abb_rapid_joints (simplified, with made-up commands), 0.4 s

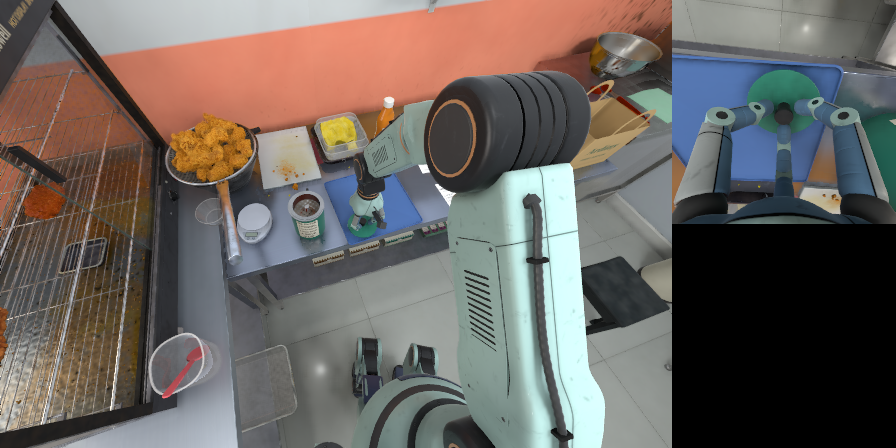R joints -21 38 99 -7 33 -64, 450 185 36, 0 -1 -100, 0 100 -1, 29, tips 0 -22 146, 19 11 146, -19 11 147. Torso joints 198. Camera 42 219 723, 49 6 -87, 13 -99 0
MoveAbsJ [-20.8,38.3,99.1,-7.2,33.3,-63.6], v10, fine, tool0;
g_MoveTo 28.7;
Set_thumb [0.0,-22.3,146.3];
Set_index [19.4,11.2,146.2];
Set_middle [-19.3,11.1,146.5];
Set_torso [197.8];

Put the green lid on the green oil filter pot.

MoveAbsJ [-20.8,39.4,99.0,-7.4,32.3,-63.4], v30, fine, tool0;
g_MoveTo 0.0;
Set_thumb [0.0,-11.6,144.3];
Set_index [8.8,4.8,142.8];
Set_middle [-7.5,3.8,143.2];
